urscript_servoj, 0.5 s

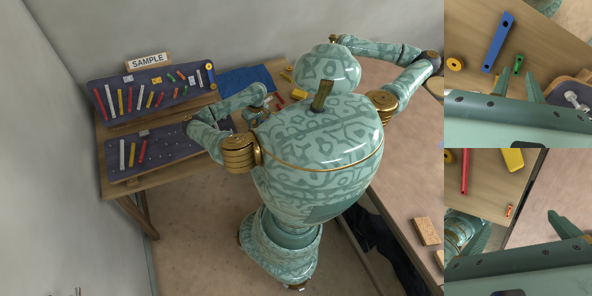R joints 97 73 -86 128 127 -111 57, 389 -311 176, 1 1 -100, 56 -83 0, 110. L joints 69 23 -79 115 108 -124 -37, 378 52 61, -1 0 -100, -21 98 0, 30. Torso joints 296. Base. Camera -357 405 1120, 53 -14 -84, -32 -95 -5
servoj([1.6999, 1.2671, -1.5081, 2.2261, 2.2139, -1.9438, 0.9940]) # right
rq_move(0) # right
servoj([1.2016, 0.3989, -1.3719, 2.0067, 1.8869, -2.1726, -0.6487]) # left
rq_move(185) # left
set_torso([0.296])
set_base([0.000, 0.000, 0.0000])

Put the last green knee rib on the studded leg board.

servoj([1.1536, 0.4009, -1.3686, 1.9833, 1.8236, -2.1517, -0.6940]) # left
set_base([0.000, 0.000, 0.0004])
